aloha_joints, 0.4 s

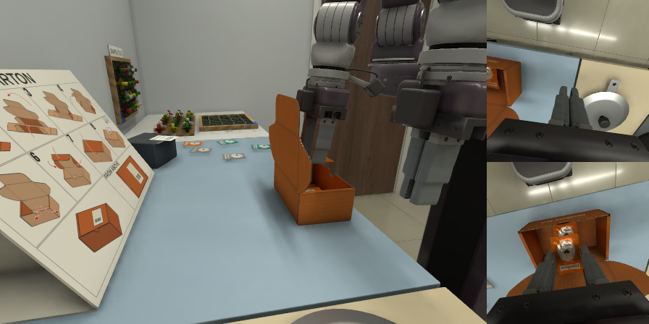R joints -39 33 36 77 -9 28 49, 419 84 106, 13 1 -99, 2 100 1, 44. L joints 19 37 3 127 7 9 -28, 380 295 121, 7 0 -100, 2 100 1, 6. Torso joints 711. Base. Camera 629 530 258, -16 -93 -34, -99 17 -2
[0.334, 0.649, 0.045, 2.218, 0.129, 0.157, -0.483, 0.06, -0.688, 0.571, 0.626, 1.351, -0.158, 0.495, 0.847, 0.46, 0.711, 0.000, 0.000, 0.000]

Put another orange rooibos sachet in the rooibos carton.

[0.334, 0.649, 0.046, 2.217, 0.130, 0.157, -0.484, 0.09, -0.680, 0.728, 0.646, 1.255, -0.181, 0.414, 0.865, 0.45, 0.711, 0.000, 0.000, 0.000]
